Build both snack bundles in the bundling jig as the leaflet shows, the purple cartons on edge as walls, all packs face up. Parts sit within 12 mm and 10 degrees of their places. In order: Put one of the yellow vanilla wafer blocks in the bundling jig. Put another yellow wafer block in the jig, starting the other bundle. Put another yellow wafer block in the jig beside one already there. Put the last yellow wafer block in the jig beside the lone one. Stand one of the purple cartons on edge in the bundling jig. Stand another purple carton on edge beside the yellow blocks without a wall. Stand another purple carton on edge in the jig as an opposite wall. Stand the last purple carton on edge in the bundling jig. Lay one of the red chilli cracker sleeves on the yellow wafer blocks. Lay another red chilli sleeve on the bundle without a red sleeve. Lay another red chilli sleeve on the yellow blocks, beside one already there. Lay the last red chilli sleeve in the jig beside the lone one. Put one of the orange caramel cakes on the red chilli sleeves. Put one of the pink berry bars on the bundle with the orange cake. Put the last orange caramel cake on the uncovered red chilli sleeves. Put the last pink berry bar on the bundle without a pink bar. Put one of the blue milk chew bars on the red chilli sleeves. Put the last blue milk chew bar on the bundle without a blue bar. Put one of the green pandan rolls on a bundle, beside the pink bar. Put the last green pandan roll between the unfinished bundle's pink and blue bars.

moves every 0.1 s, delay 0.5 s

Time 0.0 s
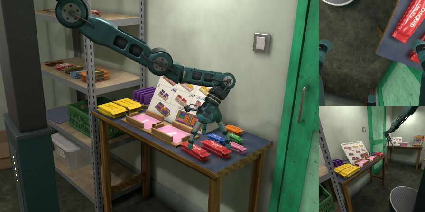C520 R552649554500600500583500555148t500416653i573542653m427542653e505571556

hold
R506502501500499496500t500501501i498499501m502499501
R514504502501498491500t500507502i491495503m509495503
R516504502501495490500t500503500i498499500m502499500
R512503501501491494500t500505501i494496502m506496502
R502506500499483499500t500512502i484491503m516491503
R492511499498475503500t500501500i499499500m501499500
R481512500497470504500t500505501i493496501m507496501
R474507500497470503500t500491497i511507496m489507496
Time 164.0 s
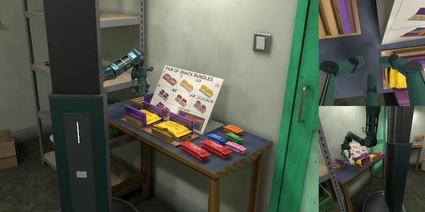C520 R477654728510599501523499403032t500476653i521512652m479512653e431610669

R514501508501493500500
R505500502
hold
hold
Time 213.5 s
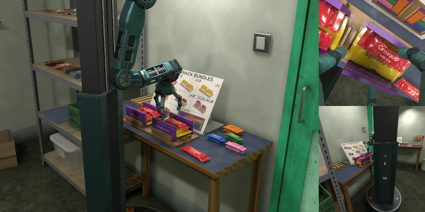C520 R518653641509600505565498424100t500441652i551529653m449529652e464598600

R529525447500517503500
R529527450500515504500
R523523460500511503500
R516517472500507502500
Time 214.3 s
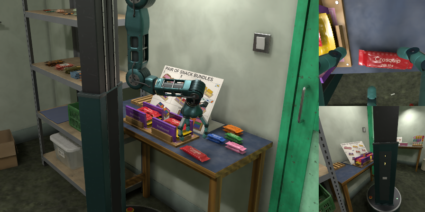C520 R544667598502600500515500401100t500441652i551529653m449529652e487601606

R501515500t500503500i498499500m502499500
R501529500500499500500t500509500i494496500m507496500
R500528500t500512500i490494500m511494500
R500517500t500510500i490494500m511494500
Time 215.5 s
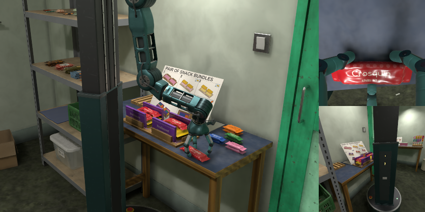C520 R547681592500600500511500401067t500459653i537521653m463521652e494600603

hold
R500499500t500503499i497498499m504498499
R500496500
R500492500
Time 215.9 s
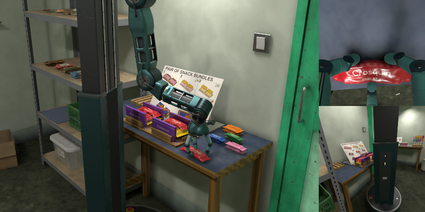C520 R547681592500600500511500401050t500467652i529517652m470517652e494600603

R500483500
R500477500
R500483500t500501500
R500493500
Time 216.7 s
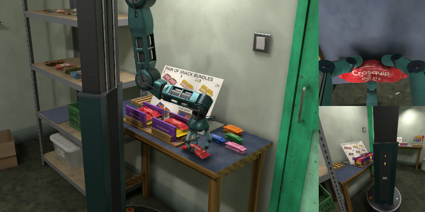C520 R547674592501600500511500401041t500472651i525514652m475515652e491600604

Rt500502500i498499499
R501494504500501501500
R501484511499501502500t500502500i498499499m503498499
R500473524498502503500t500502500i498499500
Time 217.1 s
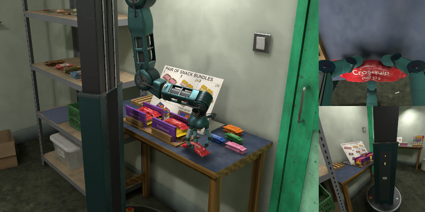C520 R547673592500600500511500401040t500472652i524514652m475515652e491600604

R497465540497502505500
R488464551495501507500
R475471555494498508500m501499500
R464480554493496509500i499500500
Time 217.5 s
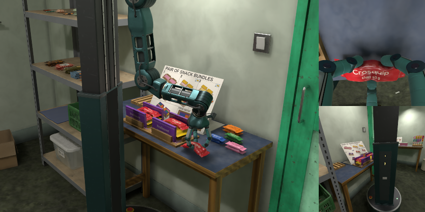C520 R547672593500600500511500401038t500473652i524514651m476514652e491600604

R458487554493494510500
R459493551493493511500m501500500
R462497547493494512500t500500501
R471504537494496510500i500500501
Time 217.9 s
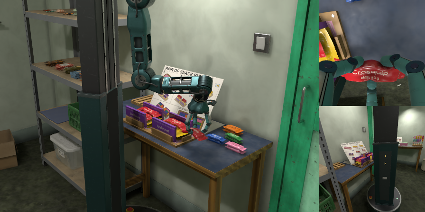C520 R544658610492599493509494401036t500474652i523513652m477514652e484601608

R482512524496498507500
R491519510i499500500
R496521502t500502499
R497522498i498499499m502499500
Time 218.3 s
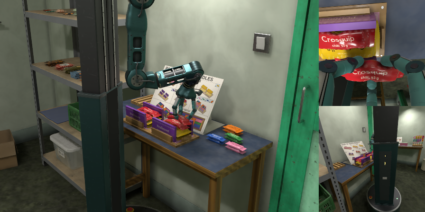C520 R529653629481597482518485403037t500474652i523513652m476514652e479601606

R498521498
R499516499
R500507500500499500500
R500502500
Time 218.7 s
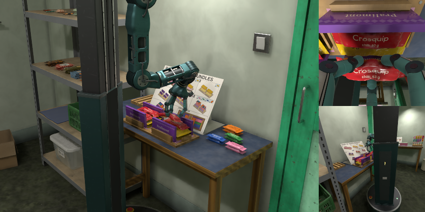C520 R520658640472593474523481405038t500474653i524514653m476514653e482601606

hold
hold
hold
hold
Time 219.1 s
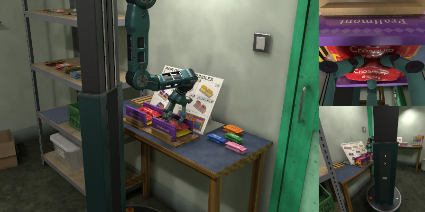C520 R519665639472593475523481405036t500475652i523513652m476514653e481601605

R500499500498500503500t500499500i501500500m501500499
R500497500495500506500t500493501i505503501m496503500
R500495499494500506500t500485501i512507501m489506500
R499494498495500505500t500483500i514508500m487508500
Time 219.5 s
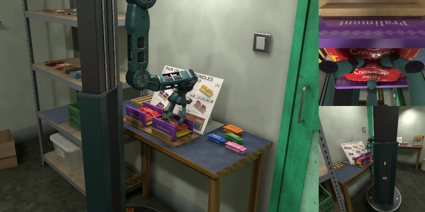C520 R519665639472593475524481405036t500475652i523513652m476514653e481601605

R499495499497500503500t500485499i513508499m489506499
Rt500489499i510506499
Rt500494500
Rt500497500i505503500
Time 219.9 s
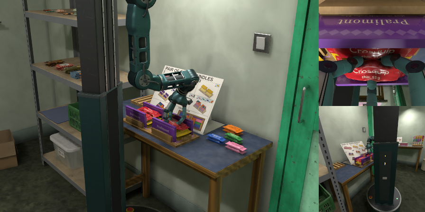C520 R519664639468590471525478406042t500472653i525515653m474515653e484601607

Rt500499500i501500500m502499500
Rt500504500i496497500m505497500
Ri495497500
hold
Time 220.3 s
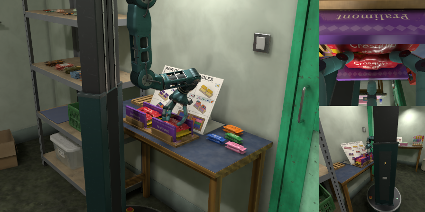C520 R518663638465588467526475407074t500453652i539523652m462522652e486601608

Rt500503500i496498500m502499500
hold
Rt500502500
Rt500502500
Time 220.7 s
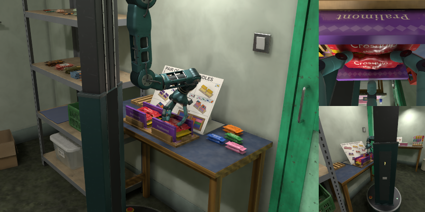C520 R518663638465588467526476407069t500455652i537522652m465520652e486601608

Rt500498500i504503500m495503500
Rt500497500
hold
hold
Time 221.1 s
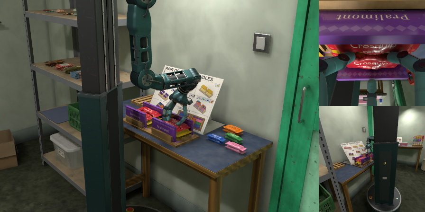C520 R518663638465588467526476407063t500458652i534520652m467519652e486601608

hold
hold
hold
hold
hold
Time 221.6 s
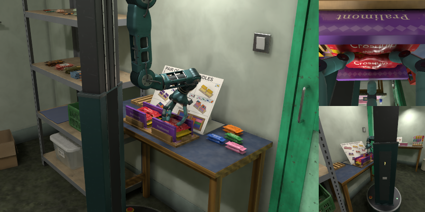C520 R518663638465588467526476407071t500456652i538522652m462522652e486601608

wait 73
R501490501502500498500t500496500i504502500m497502500
R502479501504501496500
R505474500506502493500t500497500
R511476498506504491500
R525486494505510490500
R540496490505516489500
R553502487505522488500
R560504485504525488500
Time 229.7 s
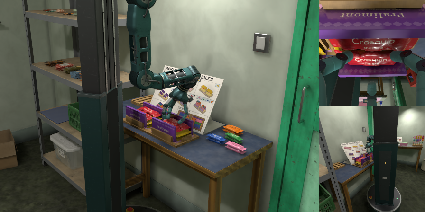C520 R519657639468590471524478405077t500453652i541523652m460523652e483601606

R563505485504526489500
R564506487505526490500
R563508493504526491500
R563511501503525493500
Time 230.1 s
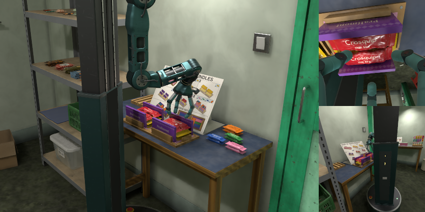C520 R529653637477596482509483402078t500452652i541524652m459524652e482601606

R561515511501523494500
R559518520500522495500
R554519528499522495500
R548518532499521495500
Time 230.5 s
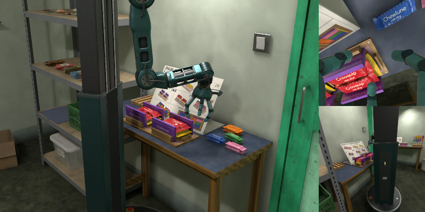C520 R554655632487599495471492405078t500452652i541524652m459524652e491601608

R535515530499517495500
R522510524499512496500
R510505514500507497500
hold
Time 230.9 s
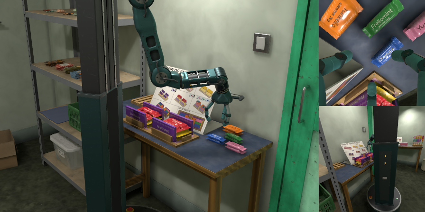C520 R580660635494600501440497420078t500452652i541524652m459524652e507598611

R499501501
hold
R499502501500499500500
R500511502500498501500
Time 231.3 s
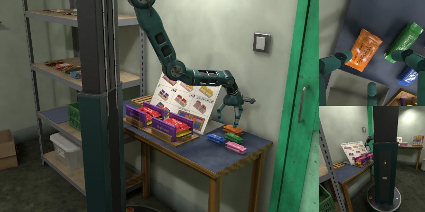C520 R596667647499600500421499438078t500452652i541524652m459524652e521592618

R500521503500497501500
R501525503
R500523501
R500514500
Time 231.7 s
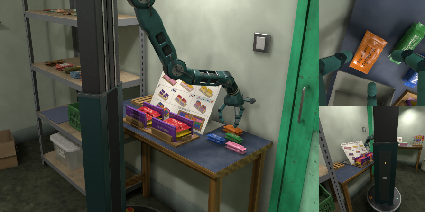C520 R596667648501600500421501439078t500452652i541524652m459524652e521592618

hold
R500500500500500499500
hold
Rt500503500i498499500m502499500
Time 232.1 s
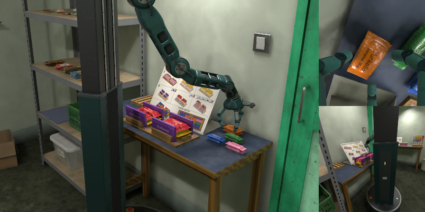C520 R596674649499600500423500437078t500452652i541524652m459524652e525590620

Rt500508500i493496500m507496500
Rt500512500i490494500m510494500
Rt500512500i490494500m510494500
Rt500512500i490494500m510494500
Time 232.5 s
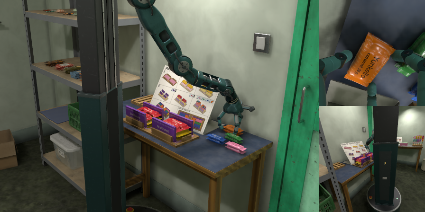C520 R596678649500600500423500437078t500452652i541524652m459524652e527589620

Rt500502500i498499500m502499500
Rt500502499i497498499m503498499
Rt500503499i497498499m503498499
hold
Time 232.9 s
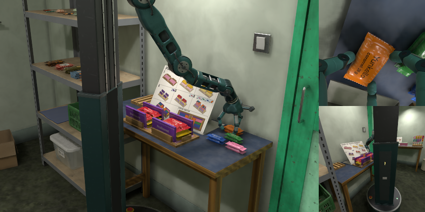C520 R596678649500600500423500437062t500461652i535520652m466520652e527589620

hold
hold
R500496500
R500492500i499499500
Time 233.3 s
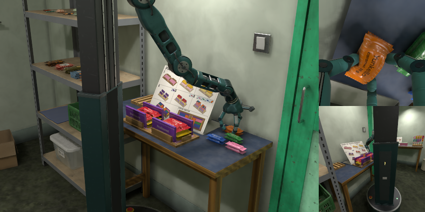C520 R596678649500600500423500437049t500467652i529517652m471517652e527589620

R500483500
R500477500
R500482500
hold
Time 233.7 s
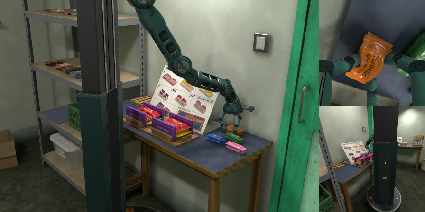C520 R596678649500600500423500437046t500469652i527516651m473516652e527589620

hold
hold
R500500500
hold
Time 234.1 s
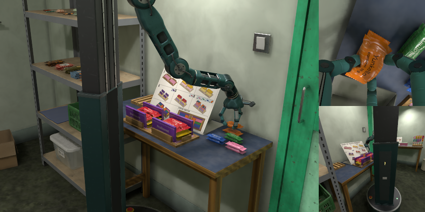C520 R596670649501600500423501437045t500470652i527516652m473516652e522591619

R496496495500497500500
R492489487500493501500
R482482476501487501500
R471476465502479501500m502499500
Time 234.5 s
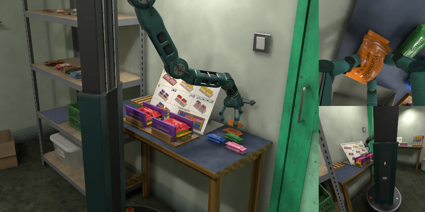C520 R596670649500600500423500437045t500470652i527516652m473516652e522591619

R458475464502472501500
R449477472501469501500
R441482488500469501500
R437486505500471500500t500502500i498499500
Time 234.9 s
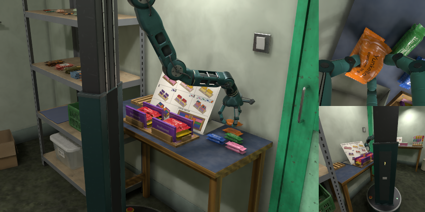C520 R593666644500600500429500429045t500470652i527516652m473516652e518594616

R437491518500472500500
R438494526500474501500
R439496530500475501500m502499500
R439497532500476501500t500502500i498499500
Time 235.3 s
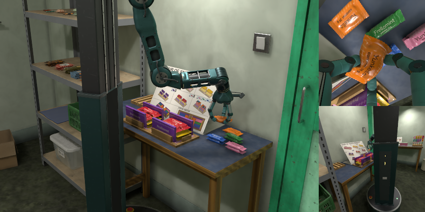C520 R576657633499600502458502409044t500470652i527516652m474515652e506598610

R440498533500476500500
R440499533500476500500
R440499532500476500500t500502499i498499499m502499499
R440498532500477501500
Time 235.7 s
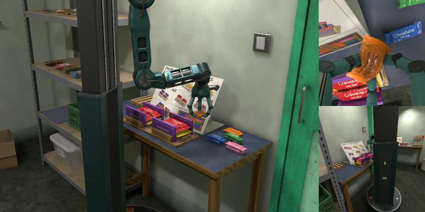C520 R547653642500600501500501400043t500471652i526515652m474515652e484601607

R440498532500477501500i498499500m502499500
R442498532500477501500
R450501527500481501500
R462507520501486501500
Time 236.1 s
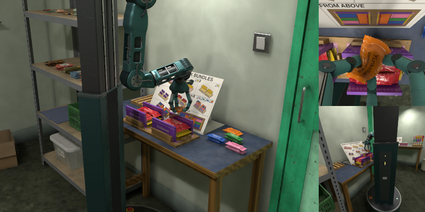C520 R522652655501600500534500406041t500472652i525515652m475514652e475600600

R477513512501491501500t500501500
R490518506
R498520502i500500499m500500499
R500521500m499500500
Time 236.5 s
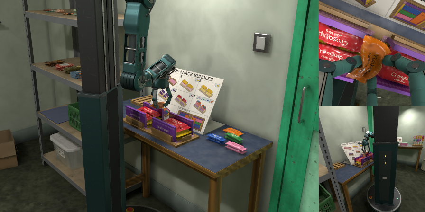C520 R499652667501600499561499421039t500473652i524514652m476514652e479600595

R500516500i501500500
hold
Ri499499500m501499500
hold
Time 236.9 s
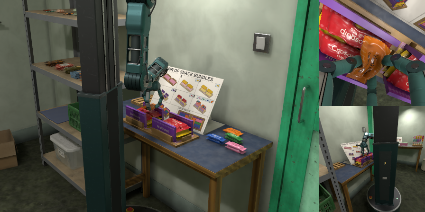C520 R493657670501600500568499426039t500473652i524514652m476514652e480600596

hold
Rt500499500i501500500m499500500
R500499500t500493500i505503500m494503500
Rt500487501i510506501m489506501
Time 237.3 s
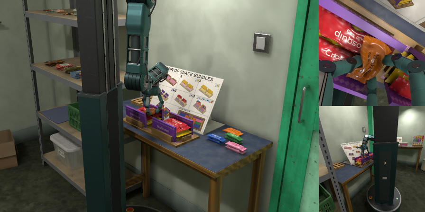C520 R493662670500600500567500426040t500473652i525515652m475514652e480600596

Rt500486500i511506500m488507500
Rt500491500m492505500
hold
hold
R500489500t500497500i503502500m498501500
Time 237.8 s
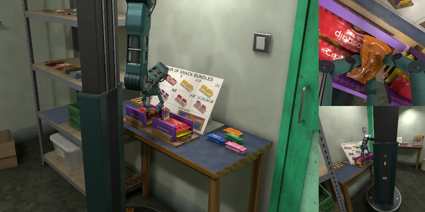C520 R493662670500600500567500426046t500469652i527516652m473516652e480600596

R501479499500499500500t500495500i504503500m496503500
R507478494501494498500
R514484487502487495500
R525492478502478491500
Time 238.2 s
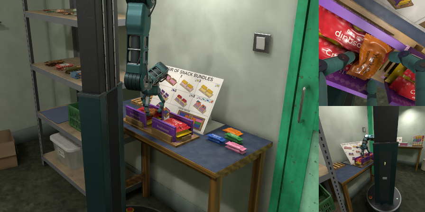C520 R493662670500600500567500426069t500457652i537521652m463521653e480600596

R533498472503472487500
R536501468502468484500
R536502467501467482500
R537502467499468481500
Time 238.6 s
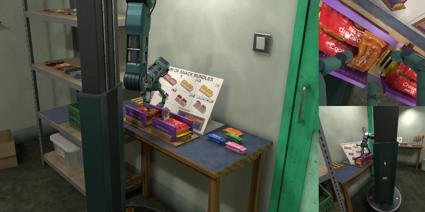C520 R496654668503600502574499432077t500453652i541523652m460523653e479600595

R537501468497469481500
R537501469494470481500
R537501469492470482500
R539501468490471484500
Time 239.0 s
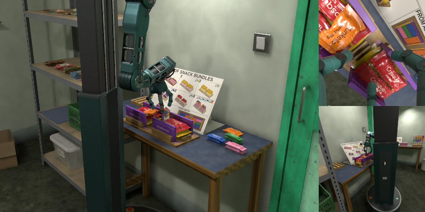C520 R509654657519598510592486464078t500453652i541524652m459524653e475599593

R541501468488471487500
R543502468486470490500
R545504468484470494500
R549507468481469498500
